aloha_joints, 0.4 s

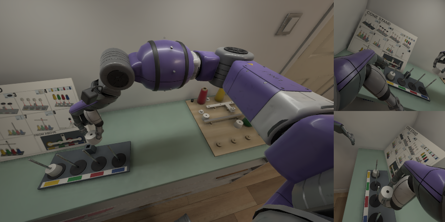R joints 113 32 -83 113 80 -56 43, 439 71 198, -24 22 -94, 69 72 -1, 17, tips 15 25 124, 15 68 125, 7 45 63, -10 43 56. L joints 136 120 -119 104 146 -56 -15, 337 394 175, 6 -86 -50, -100 -7 0, 96, tips 15 12 123, 21 -106 124, 4 -106 125, -13 -107 122. Torso joints 408. Base. Head -29 46. Camera 165 -39 490, 61 -34 -72, -48 -87 0
[2.376, 2.087, -2.073, 1.822, 2.554, -0.971, -0.266, 1.00, 0.015, 0.012, 0.123, 0.021, -0.106, 0.124, 0.004, -0.106, 0.125, -0.013, -0.107, 0.122, 1.975, 0.567, -1.449, 1.976, 1.395, -0.970, 0.745, 0.17, 0.015, 0.025, 0.124, 0.015, 0.068, 0.125, 0.007, 0.045, 0.063, -0.010, 0.043, 0.056, 0.408, 0.000, 0.000, 0.000, -0.506, 0.800]

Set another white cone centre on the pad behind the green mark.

[2.378, 2.087, -2.077, 1.821, 2.556, -0.970, -0.269, 1.00, 0.015, 0.012, 0.123, 0.021, -0.106, 0.124, 0.004, -0.106, 0.125, -0.013, -0.107, 0.122, 1.994, 0.255, -1.463, 1.698, 1.349, -0.970, 0.785, 0.01, 0.016, 0.035, 0.122, 0.016, 0.057, 0.123, 0.007, 0.045, 0.063, -0.010, 0.043, 0.055, 0.409, 0.000, 0.000, 0.000, -0.503, 0.799]
